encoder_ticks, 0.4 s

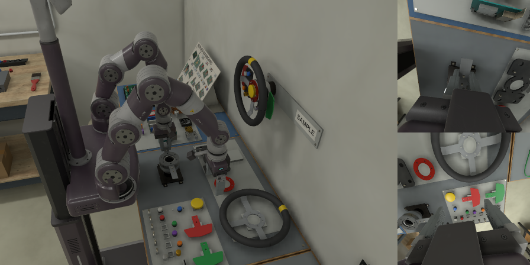R joints 6 20 2 119 0 39 -6, 402 -226 1078, 0 0 -100, 0 -100 0, 94. L joints -9 18 27 133 1 3 98, 294 150 958, 1 0 -100, 100 -1 1, 23. Torso joints 786. Base. Camera 93 -1014 1951, 23 76 -61, 96 -28 2
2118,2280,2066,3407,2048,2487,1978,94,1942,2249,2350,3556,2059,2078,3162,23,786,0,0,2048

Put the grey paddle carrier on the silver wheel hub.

2118,2280,2066,3407,2048,2487,1978,94,1942,2263,2373,3539,2081,2057,3139,0,786,0,0,2048
